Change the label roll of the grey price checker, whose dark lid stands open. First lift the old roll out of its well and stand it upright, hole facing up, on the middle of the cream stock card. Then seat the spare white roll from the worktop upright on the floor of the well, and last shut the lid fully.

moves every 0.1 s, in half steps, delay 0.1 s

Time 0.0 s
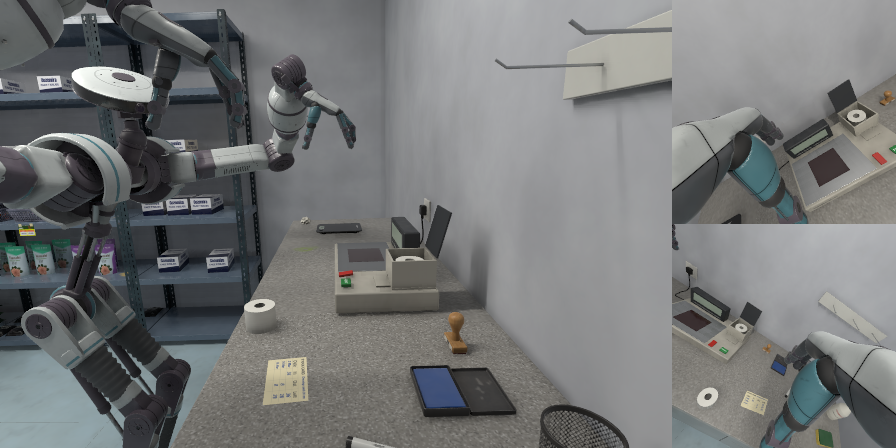C514 R435493408501600500600499501119t521486652i530630654m506630655e325496355 L489505542500600500400500499119t521514652i530370654m506370654e434515634

hold
Ri499500500m500498500
Ri497500500m500476498
Ri494500500m501446482
Ri493500499m502435454
Rm502455449
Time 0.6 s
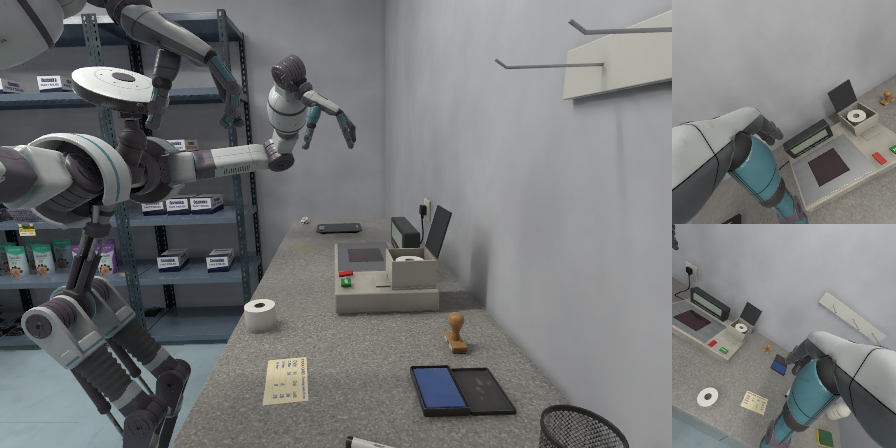C514 R435493408501600500600499501101t521486652i525629653m506586643e325496355 L489505542500600500400500499119t521514652i530370654m506370654e434515634

Rm502482466
hold
Rm500498492
Ri500499500m500499494
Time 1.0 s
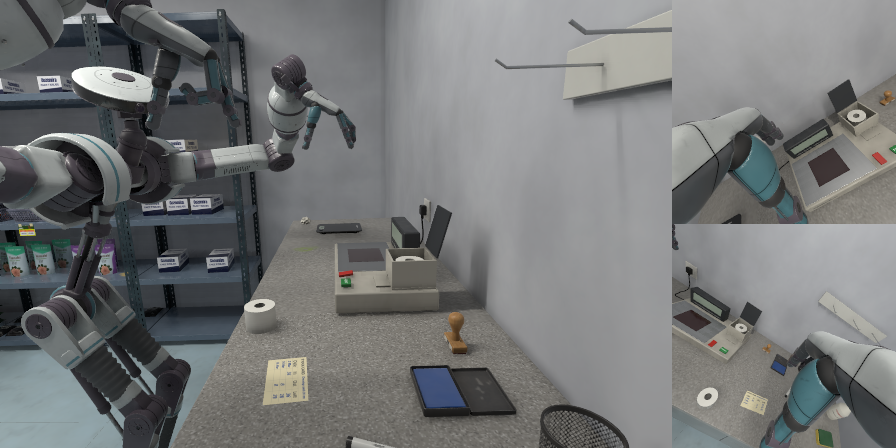C514 R435493408501600500600499501084t521486652i522626654m508555598e325496355 L489505542500600500400500499119t521514652i530370654m506370654e434515634

R500514500500498500500t500503501i500496501
R500534500500494500500t500507501i499494500
R502552499501492502500t500510501i499494499
R504556499501490502500t500510500i500495498
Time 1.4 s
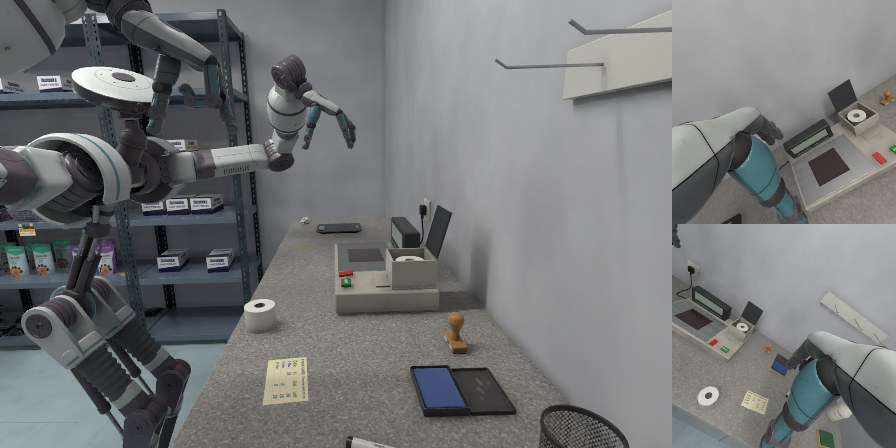C514 R435497408501600500600499503073t522492653i521616657m508554593e329507353 L489505542500600500400500499119t521514652i530370654m506370654e433515634

R502558501501490502500t500510500e580636495
R506568505502488501500t500510500i500496499e572640504
R511586507501486504500t500506500i500495500e556634513
R518596511499484504500t500505500i500494500e529602514
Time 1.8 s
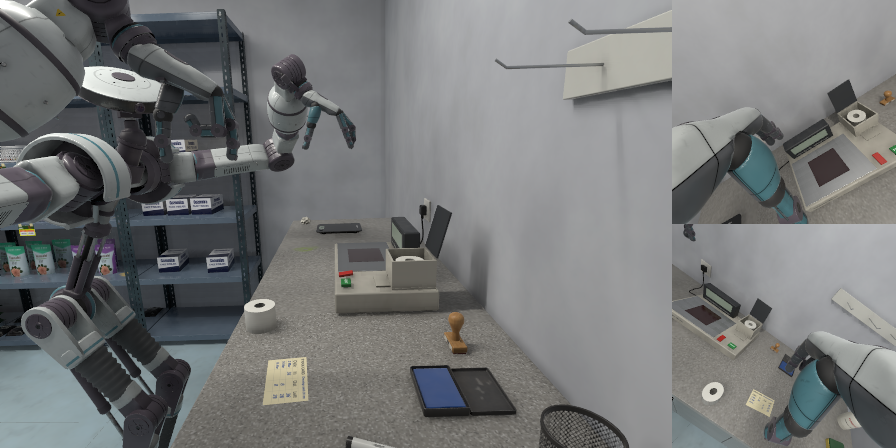C514 R436511408501600502599499511057t522505653i522610654m508554593e345538354 L489506542500600500400500499119t521514652i530370654m506370654e433515634

R532596522501484502500t500505500e515570514
R549586531501482502500t500507500i500493500m500500499e518546511
R566572541501478504500t500501500i499500500m500501500e529516508
R574554545502478501500t500501500i500501500
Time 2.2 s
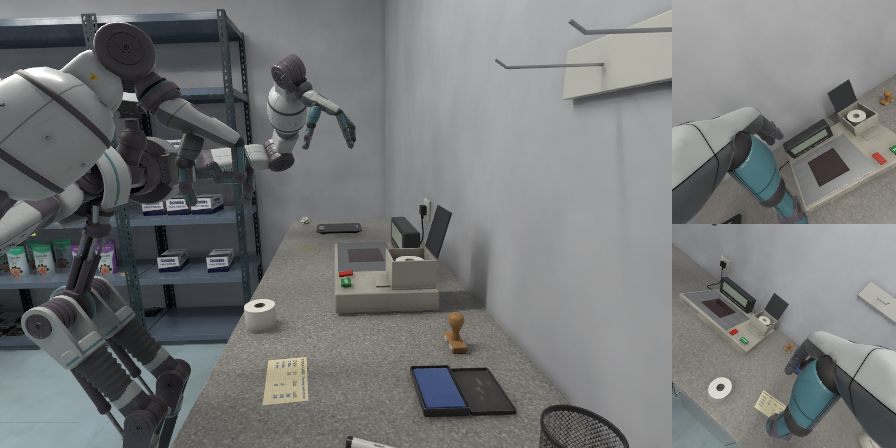C514 R444530414498600502597501524047t522511653i522603654m508554593e350548356 L489505542500600500400500499119t521514652i530370654m506370654e434515634

R568532540502484501500t500499500i500503500e541482505
R561518536502488499500e553498511
R561508536504488499500m500499500
R574510545504486499500
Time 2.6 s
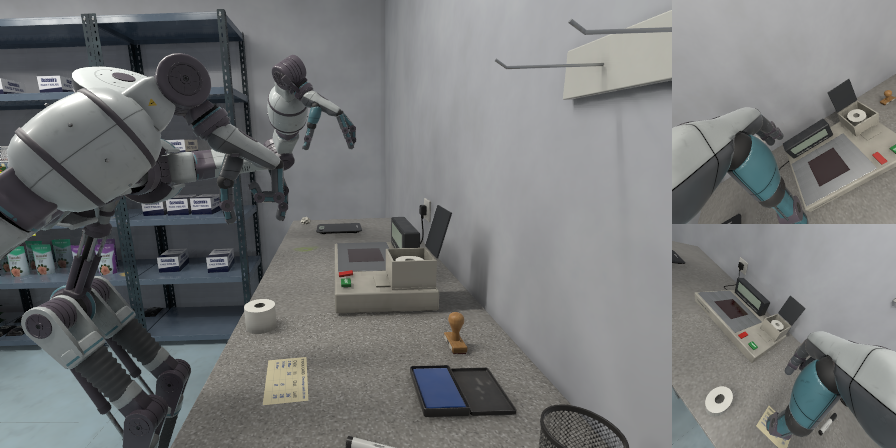C514 R458537422496600503594503535049t522510653i521605655m508555593e362548359 L489505542500600500400500499119t521514652i530370654m506370654e433514634

R589510553502484499500
R597508559500484500500
R597506561502486499500
R593506560502486499500
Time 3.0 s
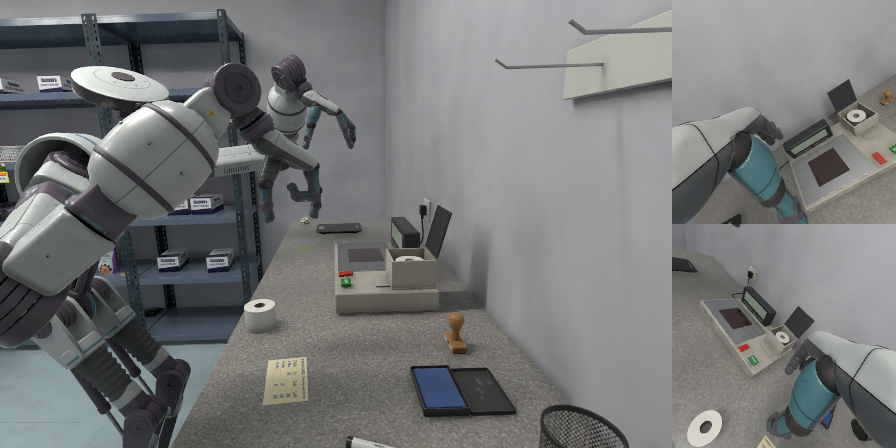C514 R477539433494600504589503546049t522510653i521605655m508554593e387555372 L489506542500600500400500499119t521514652i530370654m506370654e433514634

R592504556502486499500
R592506556500486500500
R594508558499484498500
R596508557501484498500
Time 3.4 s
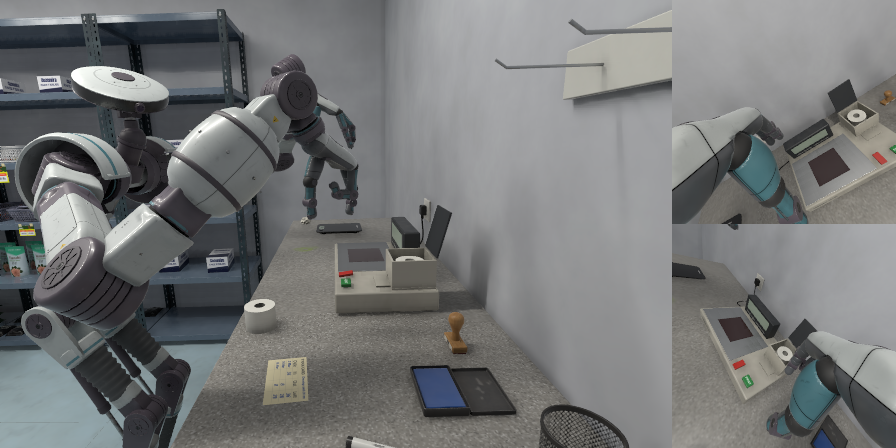C514 R496540445492600505583504555049t522510653i521605655m508554593e406556387 L489505542500600500400500499119t521514652i530370654m506370654e433514634

R596508555502486499500
R593512554502482499500
R591518554502480499500
R591530552502484499500
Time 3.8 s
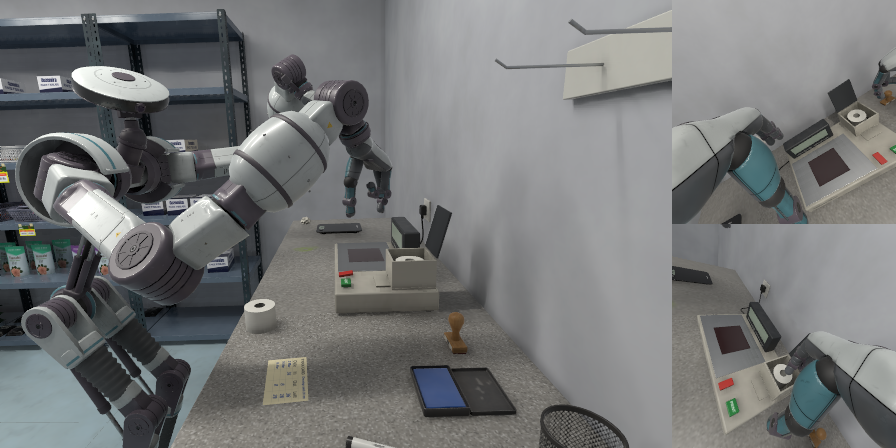C514 R517543458491599505575503566049t522510653i521605655m508554593e422553403 L489505542500600500400500499119t521514652i530370654m506370654e433514634

R588540549501490498500
R581554543
R568558534
R554558526
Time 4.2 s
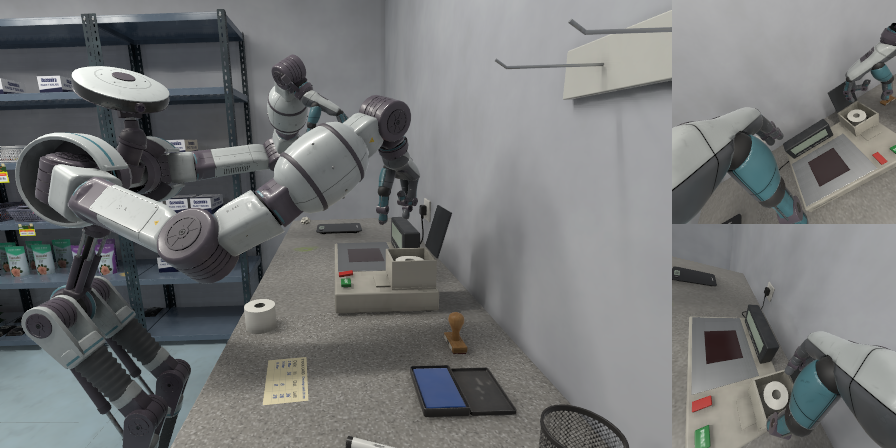C514 R536554469490599506570503571049t522510653i521605655m508554593e431552417 L489506542500600500400500499119t521514652i530370654m506370654e433514634

R541550517
R528540510
R518530505
R509516502
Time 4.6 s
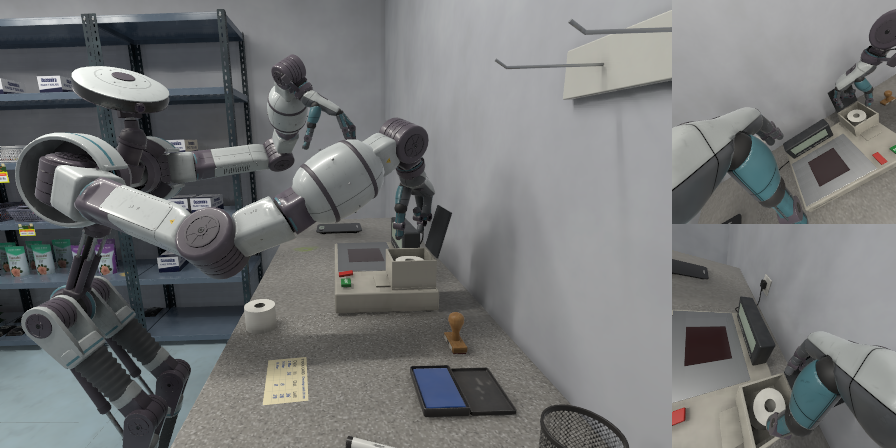C514 R542562472490599506571503571049t522510653i521605655m508554593e433553422 L489506542500600500400500499119t521514652i530370654m506370654e433514634

hold
hold
hold
hold
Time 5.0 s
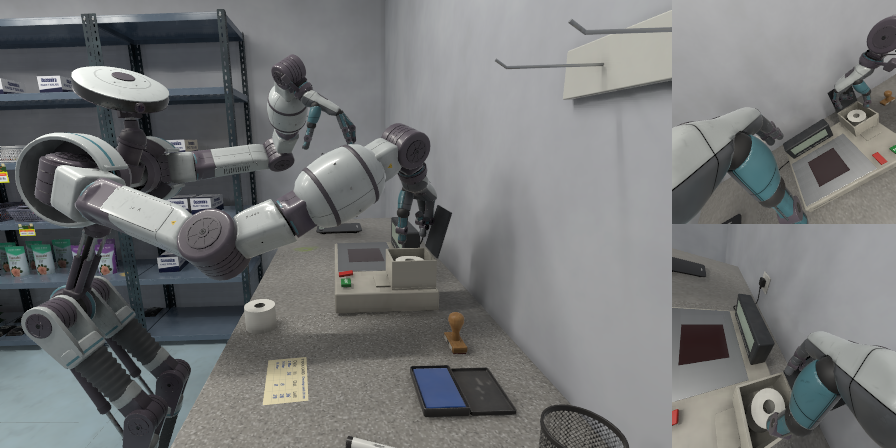C514 R543563472491599506571502571049t522510653i521605655m508554593e433554422 L489505542500600500400500499119t521514652i530370654m506370654e433514634

hold
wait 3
R498520499
R494540500500502500500
R494548500
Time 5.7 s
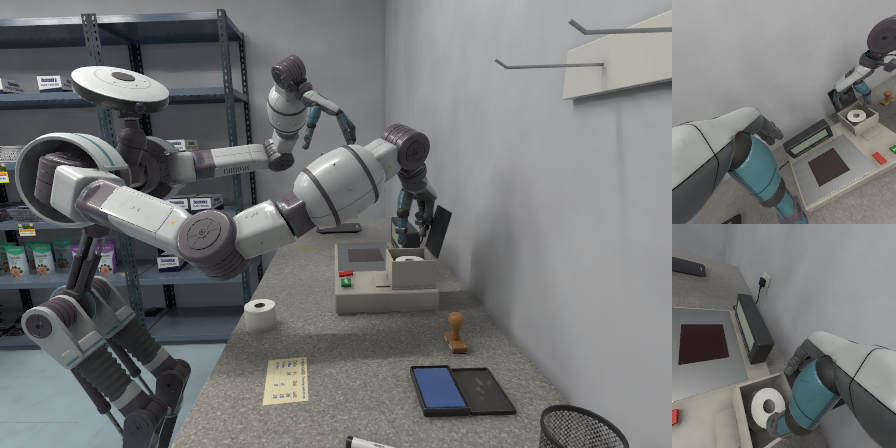C514 R543566472491599506571503570049t522510653i521605655m508554593e432557422 L489505542500600500400500499119t521514652i530370654m506370654e433515634

R498538499
R499532498
R498530501
R498530501
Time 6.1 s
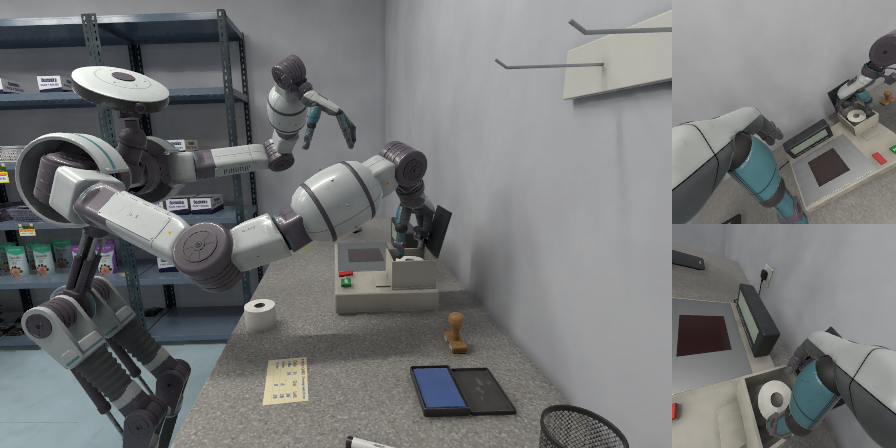C514 R542574472491599506572503570049t522510653i521605655m508554593e430561421 L489505542500600500400500499119t521514652i530370654m506370654e433514634

R500530500
R502528499
R500532500m500501500
R502528501
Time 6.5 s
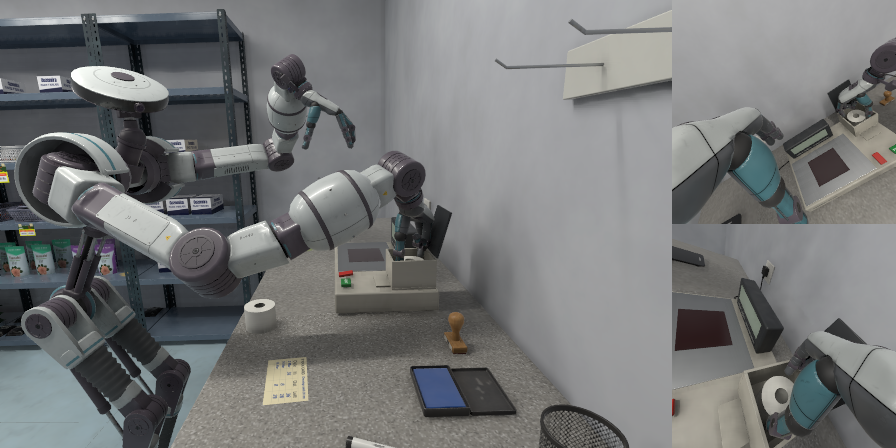C514 R541580471492600506572501570048t522510653i521604655m508554592e429564420 L488505542500600500400500499119t521514652i530370654m506370654e433515634

Rt500501500m500501501
Ri501503500
Ri501504500
Rt500502500i501499500
Rt500506500i501495500
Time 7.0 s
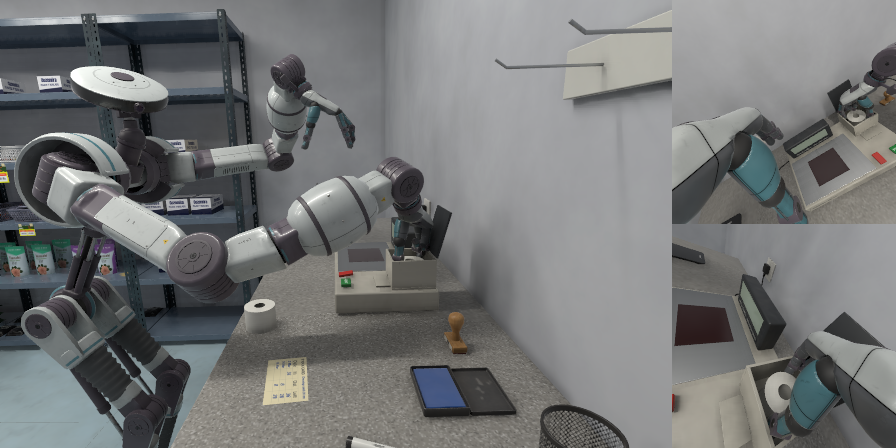C514 R541581471493600506572501570048t522510653i521603655m508553592e428565420 L488505542500600500400500499119t521514652i530370654m506370654e433515634

Rt500501500
Ri500495500
Rt500504500i500497500m500501501
Rt500512500i501492500m500501498
R505506503t501518499i502486499m500500496
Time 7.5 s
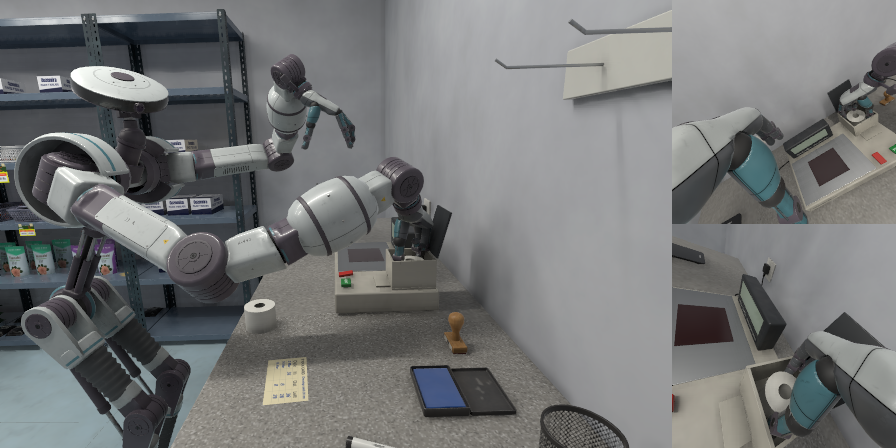C514 R541581472493600506572501570043t522512653i521599655m508553591e428565420 L488505542500600500400500499119t521514652i530370654m506370654e433515634

Rt501518498i502485498m501500496
R502504501t501519498i502483498m501500496
R502490501m500500496
R502472501m500500496
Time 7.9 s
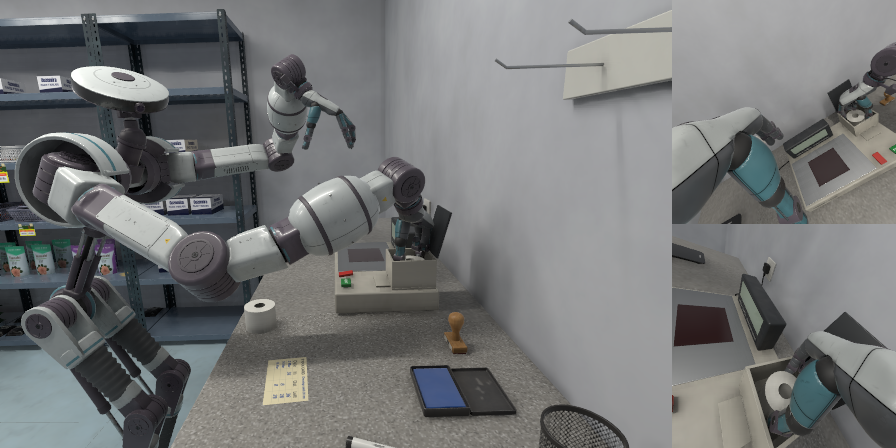C514 R542581472492599506571502570041t522514653i522598655m509553586e429564421 L489505542500600500400500499119t521514652i530370654m506370654e433515634

R502450501m500500496
R498434501
R495418497m500501498
R491408492
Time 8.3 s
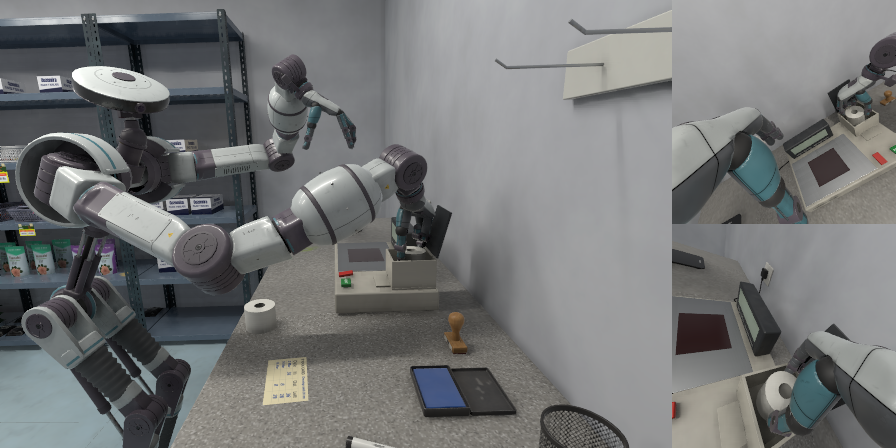C514 R542570472491599506572502570041t522514653i522598655m509553581e431558421 L489505542500600500400500499119t521514652i530370654m506370654e433514634

R475416472m500502498
R456432450
R440460430
R429484423501500502500
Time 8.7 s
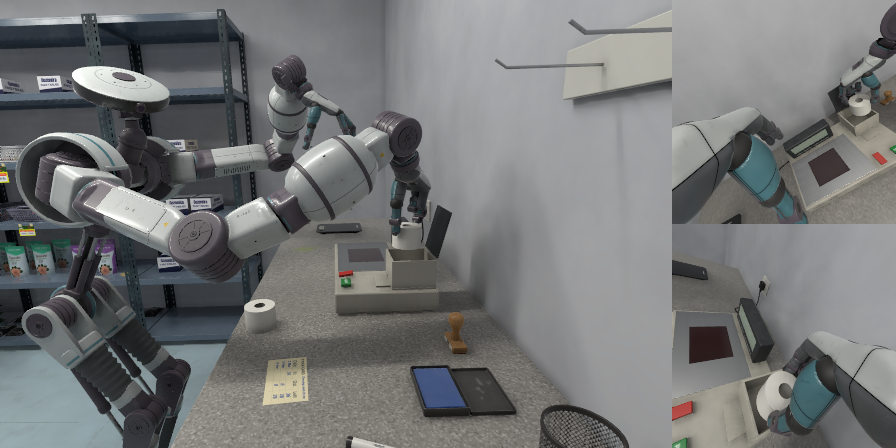C514 R534553463492600505572502570042t522514653i522598655m509555579e428554413 L489506542500600500400500499119t521514652i530370654m506370654e433515634

R424506418
R426512418
R426520420
R427526422
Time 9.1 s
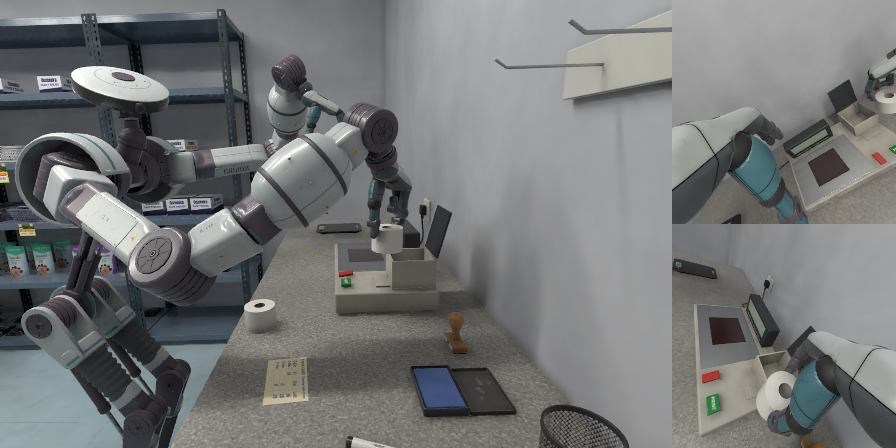C514 R520554448492600505572502570042t522514653i522598655m509555579e415560398 L489506542500600500400500499119t521514652i530370654m506370654e433515634

R427530422501498502500
R427530422
R427530422501498504500
R427530422
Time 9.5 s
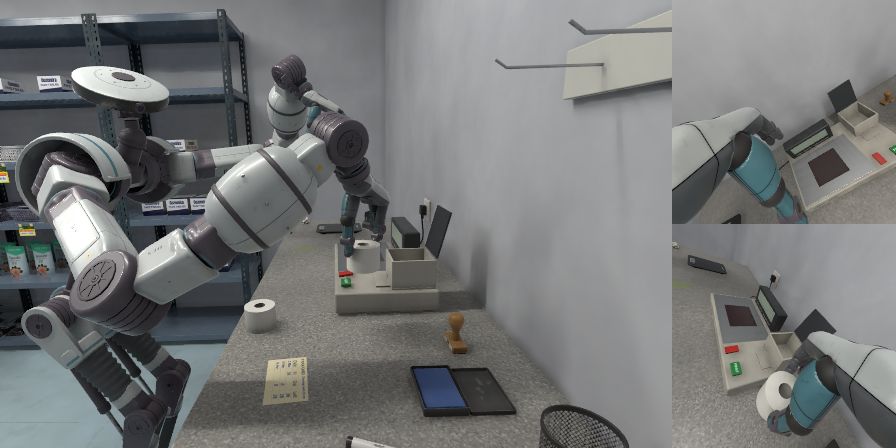C514 R504560431492600505571502570042t522514653i522598655m509555579e399565384 L489505542500600500400500499119t521514652i530370654m506370654e433515634

R427530422
R427530422e409498439
R428530419501498502500
R429532421
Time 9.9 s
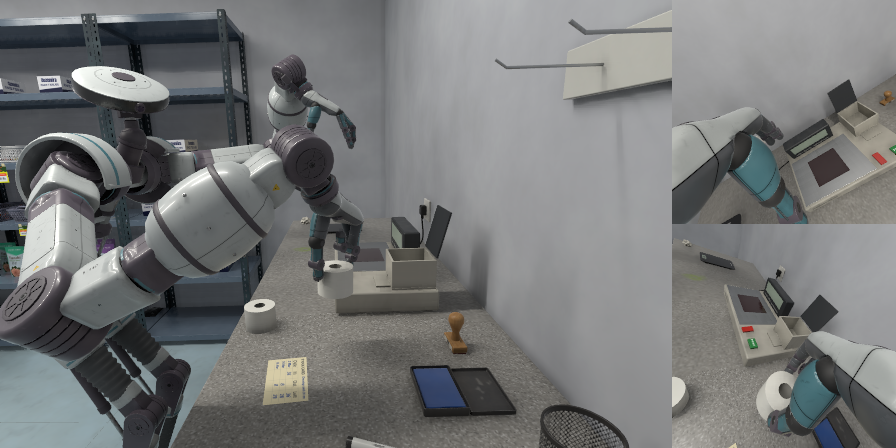C514 R489566415491599505571502571042t522514653i522598655m509555579e379565371 L489506542500600500400500499119t521514652i530370654m506370654e434515634

R432540426
R436554431
R448570445
R461580459
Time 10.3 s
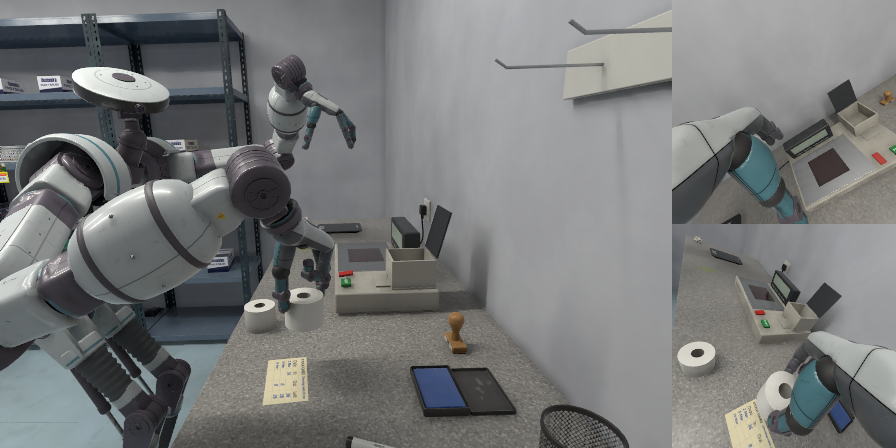C514 R475576399491599505570502571042t522514653i522598655m509555579e360564363 L489505542500600500400500499119t521514652i530370654m506370654e434515634

R476578476
R490568488
R497552497
R498536501
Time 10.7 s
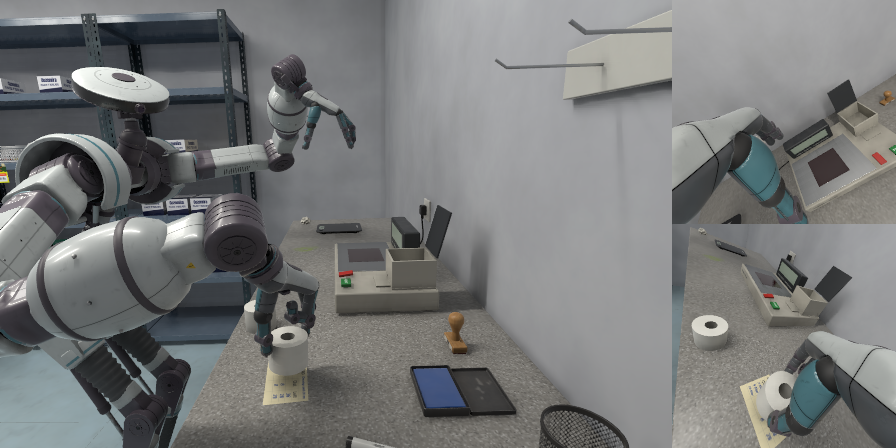C514 R471592395491599506570503571042t522514653i522598655m509555579e353567362 L489505542500600500400500499119t521514652i530370654m506370654e434515634

R500518500500498500500
hold
hold
hold
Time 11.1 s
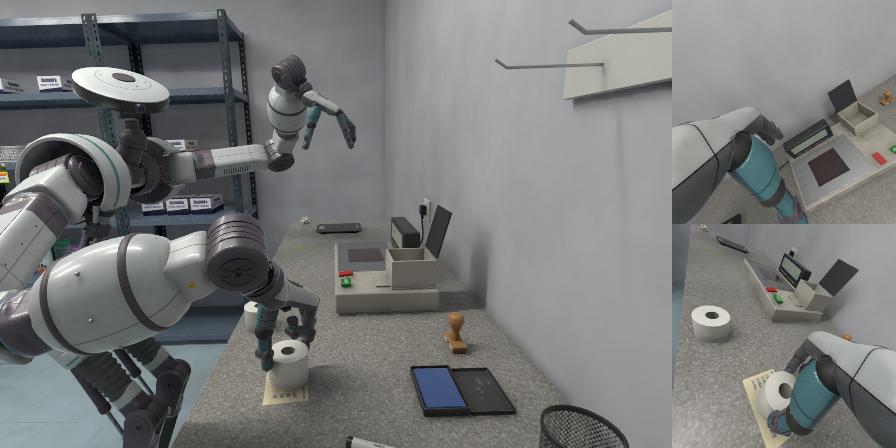C514 R471595395491599505570503572042t522514653i522598655m509555579e353568363 L489505542500600500400500499119t521514652i530370654m506370654e434515634

R498500501
R494502502
R492504500
R492504500
R494506500
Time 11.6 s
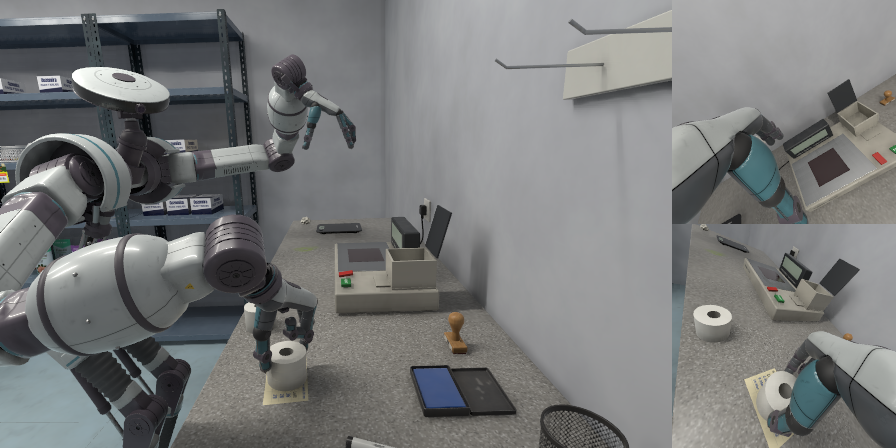C514 R470596395491599505570503572042t522514653i522598655m509555579e351568362 L489505542500600500400500499119t521514652i530370654m506370654e434515634

R496508501
R500498500
R500498500
hold
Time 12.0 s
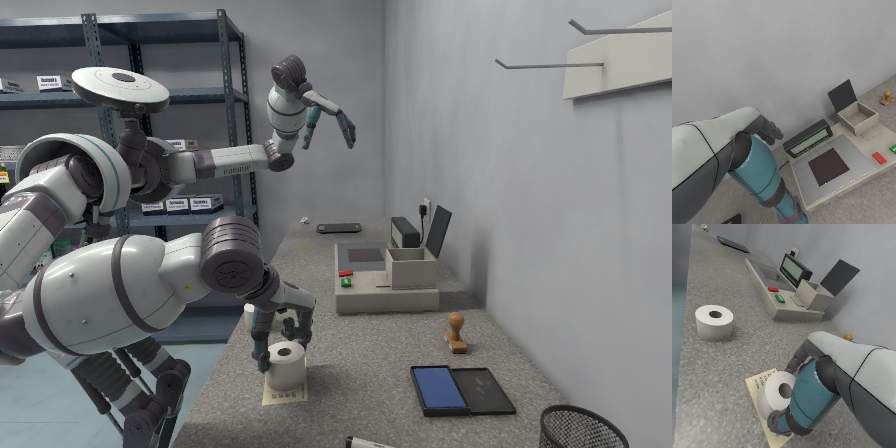C514 R469596395491599506570502572042t522514653i522598655m509555579e351568362 L489506542500600500400500499119t521514652i530370654m506370654e434515634

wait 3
Rt501516499i501486499
Rt500506500i500494500
Rt500499500i501500500
Ri501500500
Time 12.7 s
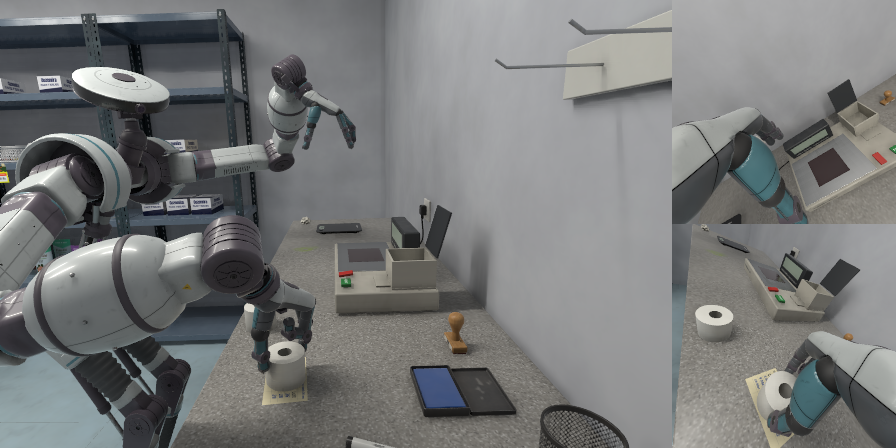C514 R469596395491599505570503572044t522513653i522599655m509555579e351568362 L489505542500600500400500499119t521514652i530370654m506370654e434515634

Ri500501500
Rt500499500
Rt500498500i500502500
Rt500494500i500507500m500499503
Rt500493500i500509500m500499507
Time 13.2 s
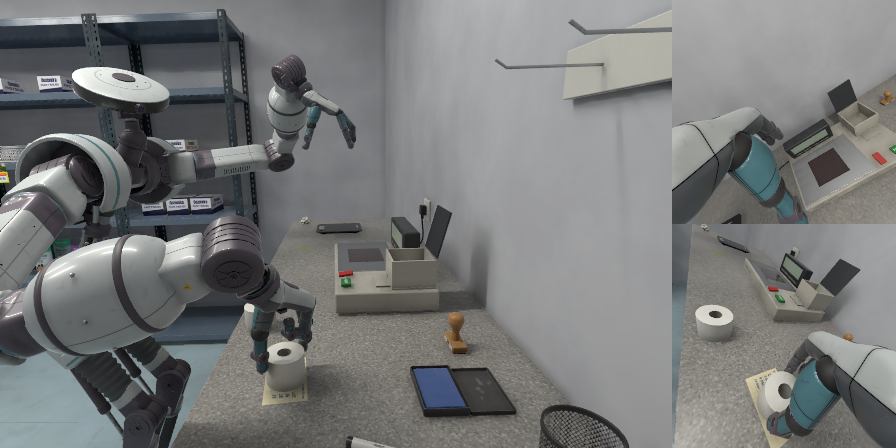C514 R469596395491599505570503572049t522510653i522603655m509555580e351568362 L489505542500600500400500499119t521514652i530370654m506370654e434515634

Rt500496500m500498509
Rt499500500i500502500m500500508
R500488500t500501500m500501506
R500472500t500501500m500501504
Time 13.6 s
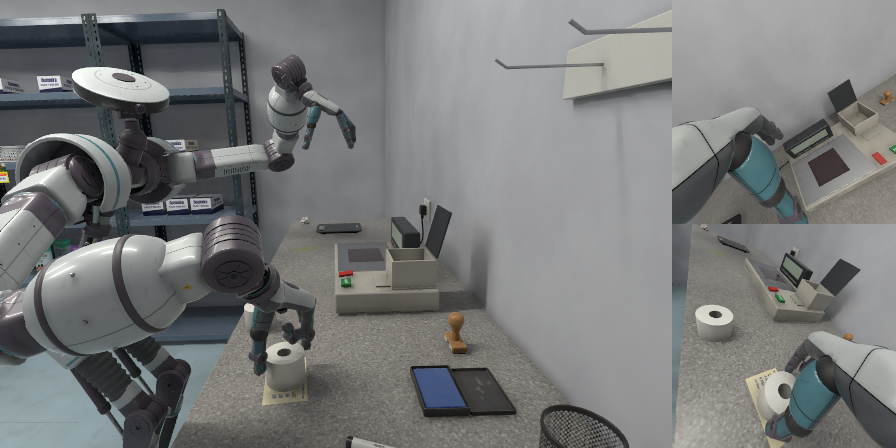C514 R469595395491599505570503572055t521506653i522609655m509554590e351567362 L489506542500600500400500499119t521514652i530370654m506370654e434515634

R498454501
R499442504
R492428517
R486422536m500500501
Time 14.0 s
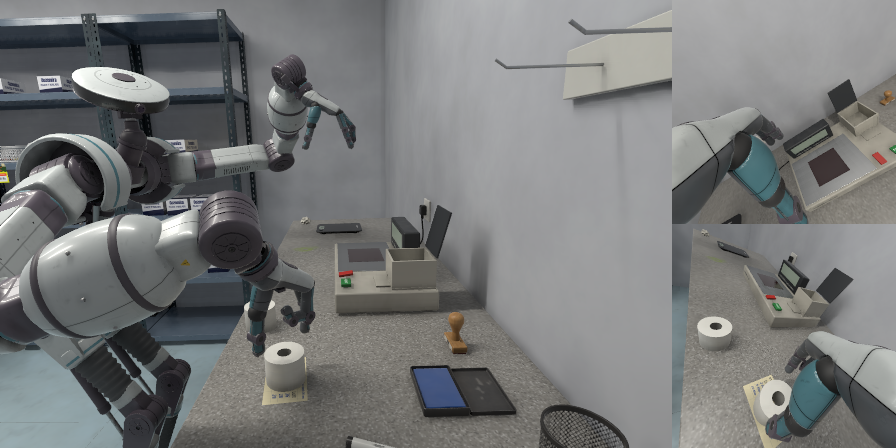C514 R468584396491599505570503572055t521507653i522609655m509554592e352563361 L489506542500600500400500499119t521514652i530370654m506370654e434515634

R475436562
R464460584
R460482595
R459494600
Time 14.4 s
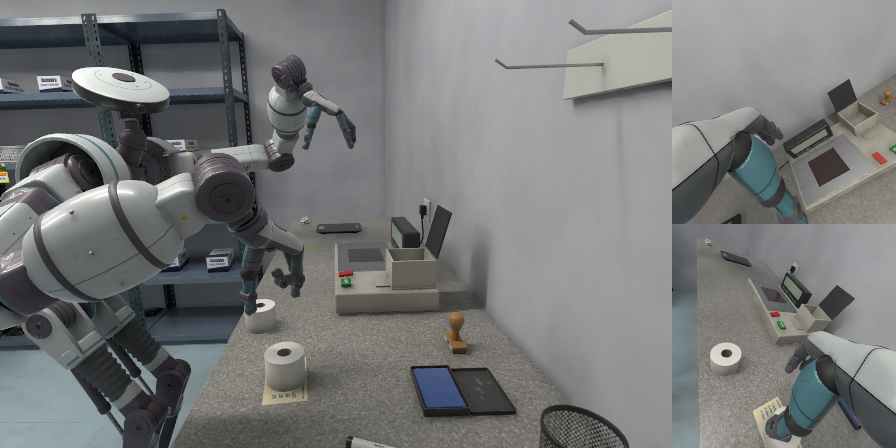C514 R462574412491599505570503572055t521507653i522609655m509554593e351560360 L489505542500600500400500499119t521514652i530370654m506370654e434515634

R457502602
R457502600
R460504597
R463512592
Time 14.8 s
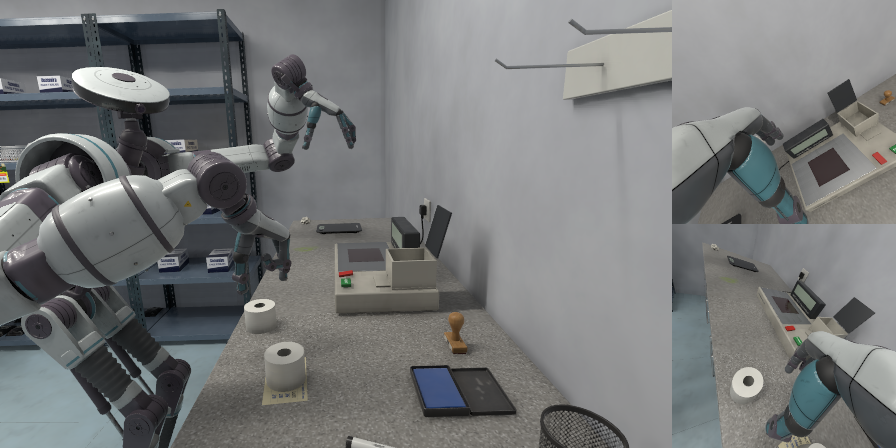C514 R453574434491599505570503572055t521507653i522609655m509554593e351562360 L489505542500600500400500499119t521514652i530370654m506370654e434515634

R471528571
R480542546
R490544524
R496538507
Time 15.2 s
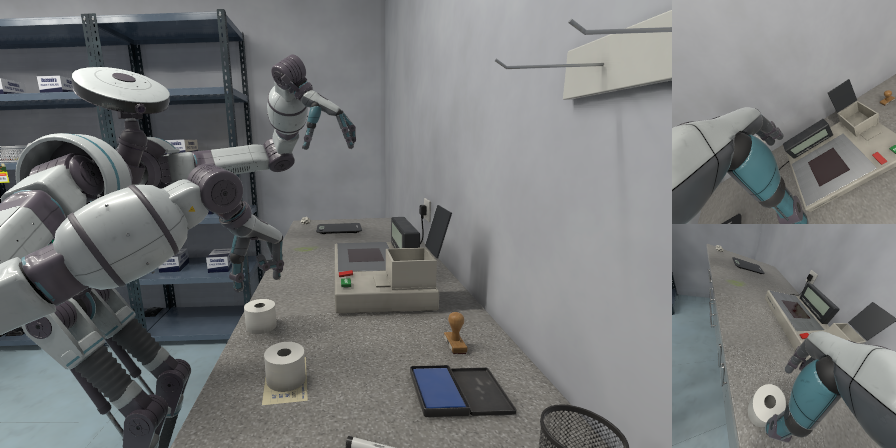C514 R448581445491599505570503572055t521507653i522609655m509554593e350566361 L489506542500600500400500499119t521514652i530370654m506370654e434515634

R499522502
R500508500
hold
hold
hold
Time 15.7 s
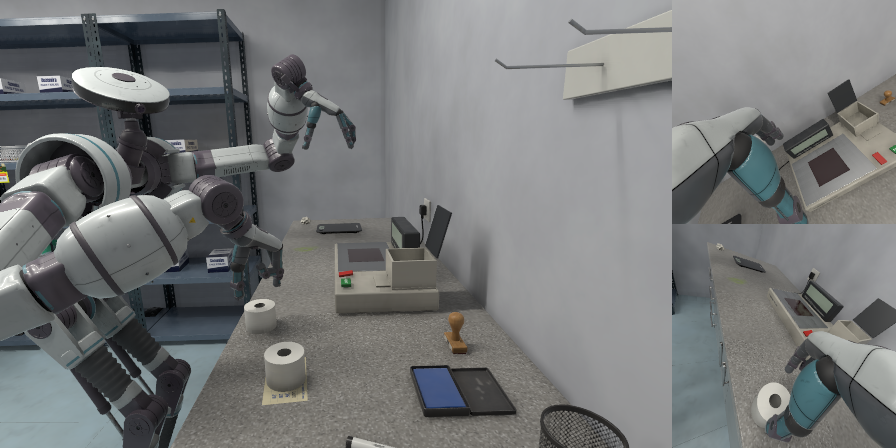C514 R448584445491599505570503572055t521507653i522609655m509554593e349567362 L489505542500600500400500499119t521514652i530370654m506370654e434515634

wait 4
R500520500
R500538500
R500546500
R500542500
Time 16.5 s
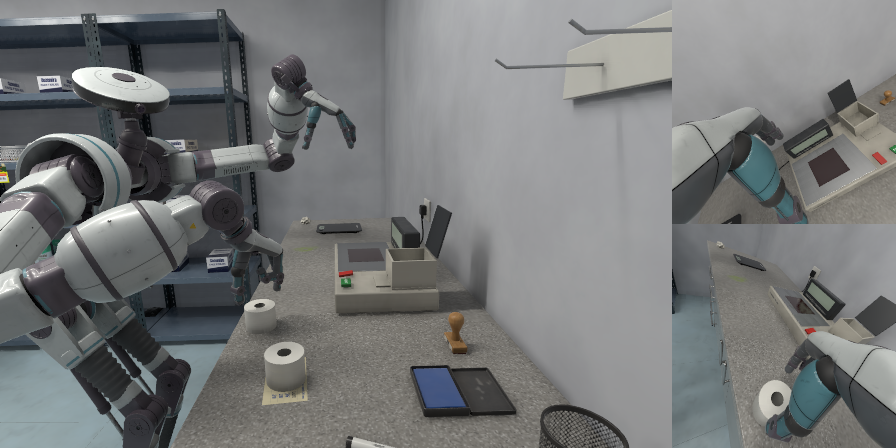C514 R448589445490599505570503572055t521507653i522609655m509554593e347569362 L489506542500600500400500499119t521514652i530370654m506370654e434515634

R501538502
R501530502
R500518500
hold
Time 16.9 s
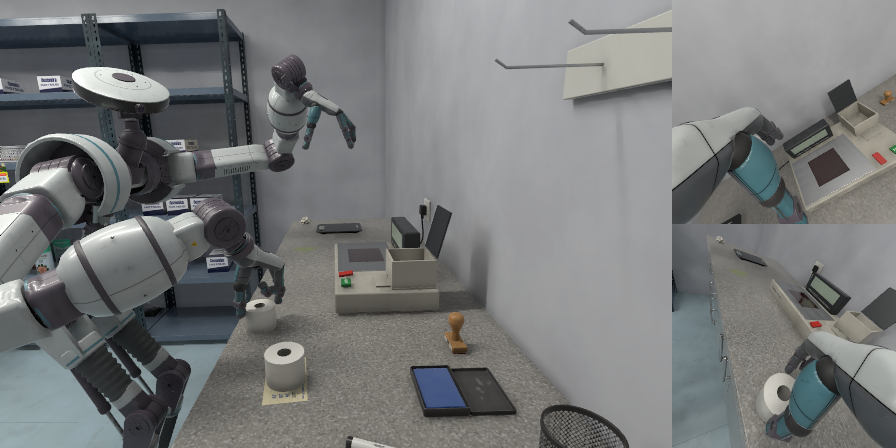C514 R448597445490599506570503572055t521507653i522609655m509554593e345571363 L489506542500600500400500499119t521514652i530370654m506370654e434515634

R500500500
hold
Rt500502500
Rt500505500i499497500
Rt500508500i499493500
Rt500510500i500490500
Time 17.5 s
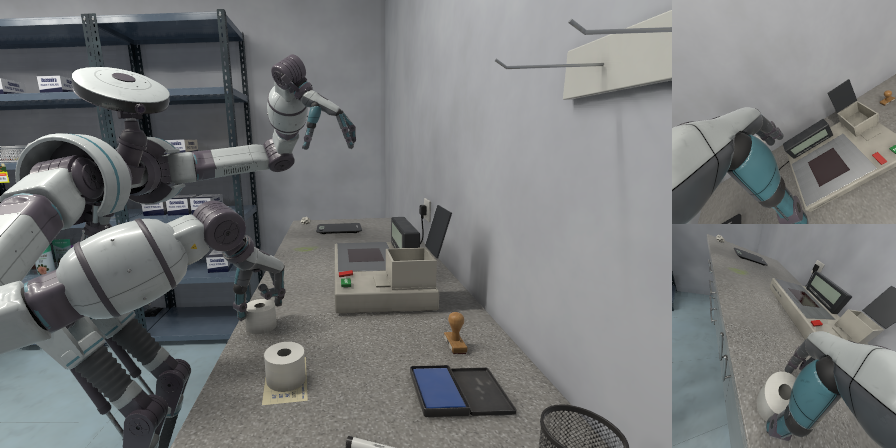C514 R448597445491599505570503572049t521511653i521606655m509554593e345571363 L489505542500600500400500499119t521514652i530370654m506370654e434515634

Rt500498500i500490500
Rt500502500i500499500m500500499
Rt500510499i501494499m500500496
Rt501519499i502490499
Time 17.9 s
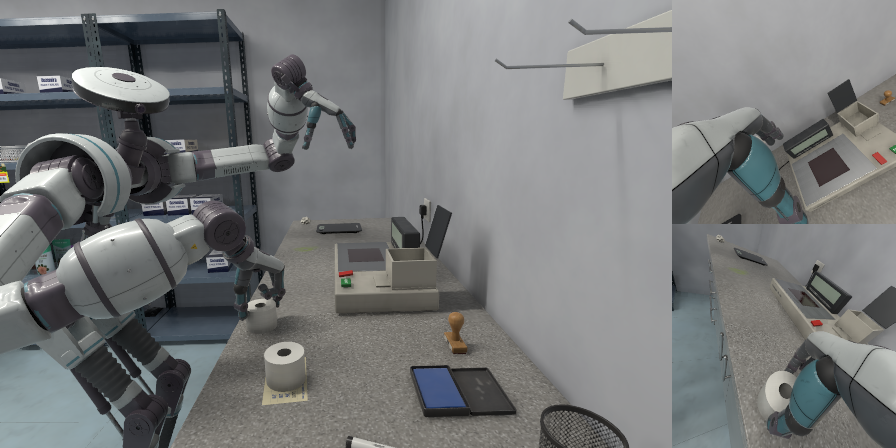C514 R448597445491599505570503572044t521514653i521601655m509554591e345571363 L489506542500600500400500499119t521514652i530370654m506370654e434515634

R500496500i502487499m500500496
R500482500t501518498i502483498m500500496
R500466500i501482498m500500496
R500448500m500500496
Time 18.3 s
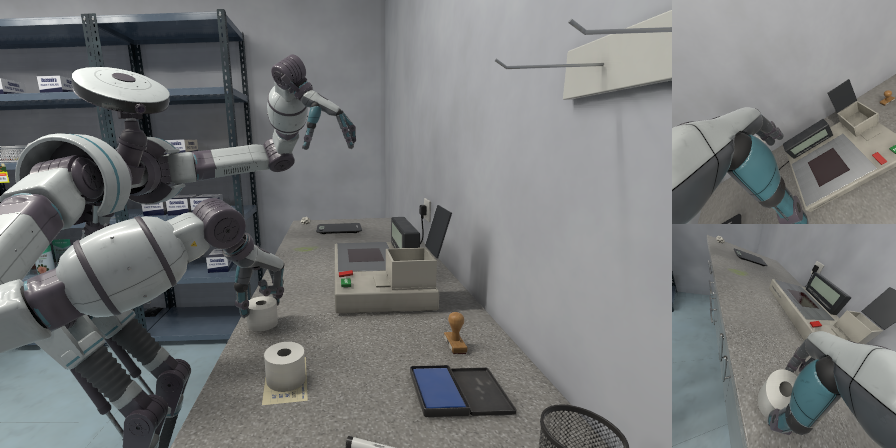C514 R448594445491599505570503572041t522516653i522601655m509555586e346570362 L489506542500600500400500499119t521514652i530370654m506370654e434515634

R500434500m500500496
R504418501
R511408503m500500496e547488505
R529414508e571512521
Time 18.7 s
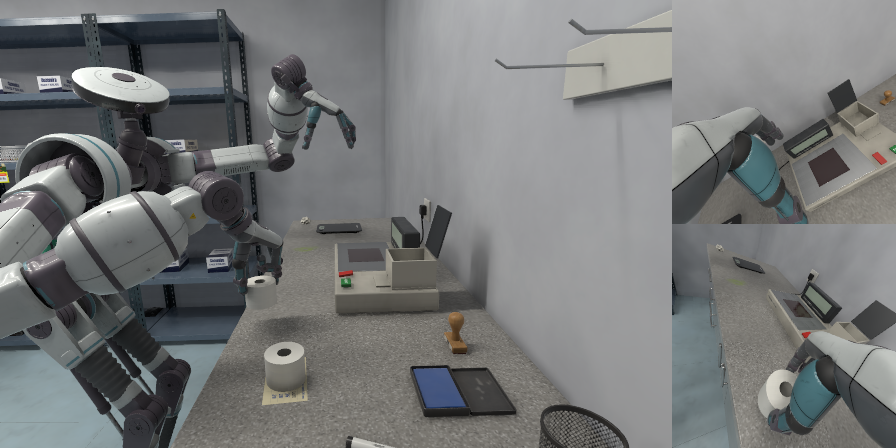C514 R449577445491599505570502572041t522516653i521601655m509555581e353566362 L489505542500600500400500499119t521514652i530370654m506370654e434515634

R548426513e589518532
R568442519500502500500m500501499e601516539
R588456524
R601470531
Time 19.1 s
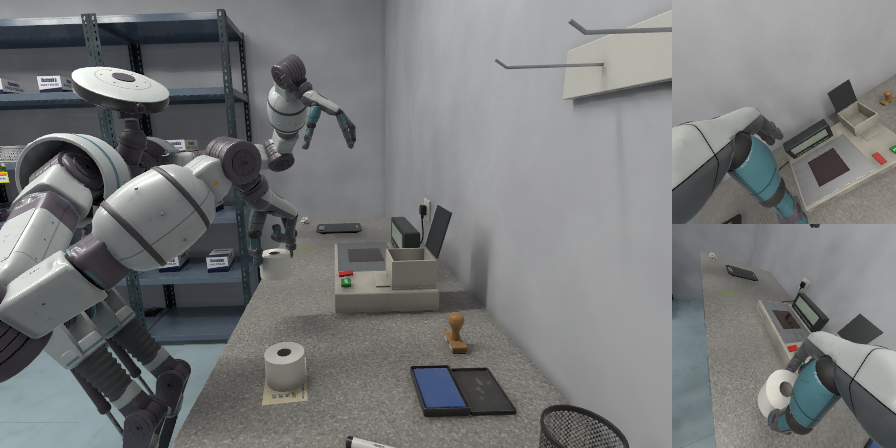C514 R462565449490599506570503571042t522516653i521601655m509555579e374569370 L489506542500600500400500499119t521514652i530370654m506370654e434515634

R606472533
R606476533
R607476531499502498500
R607478531
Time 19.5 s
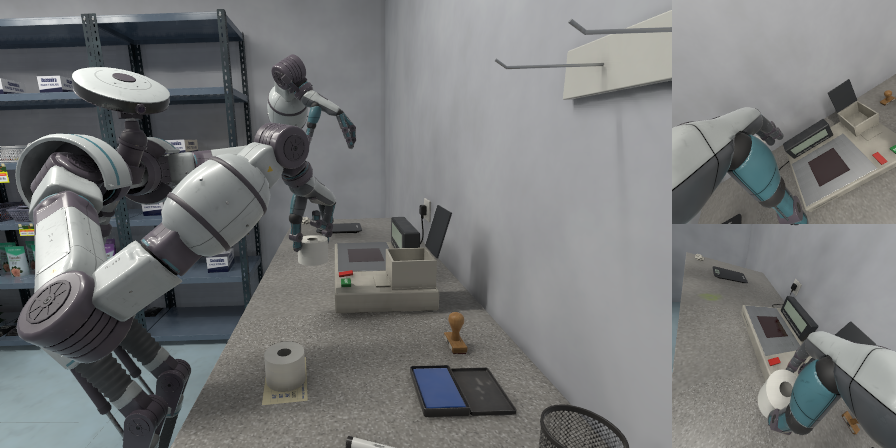C514 R485559456490599506571503571042t522516653i521601654m509556579e396569384 L489506542500600500400500499119t521514652i530370654m506370654e434515634

R607478531
R607480531499502496500
R607480529
R607484529
